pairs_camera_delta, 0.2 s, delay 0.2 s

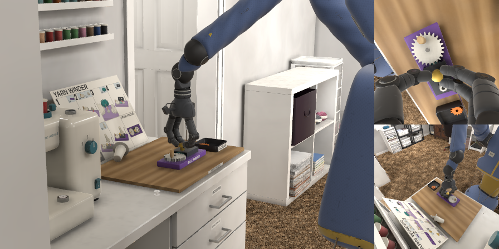R -17 78 2140, -1 97 24, -60 -19 77, 15, tips 0 -21 157, 15 16 158, -15 19 159. Camera 1426, 0 -97 -23

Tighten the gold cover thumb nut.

position x=+0 y=+1 z=+1 rotation rx=-0.4 ry=+39.2 rz=+9.7 grip=-15 thumb thumb_x=+0 thumb_y=+8 thumb_z=-2 index index_x=+0 index_y=-4 index_z=-1 middle middle_x=+0 middle_y=-8 middle_z=-3
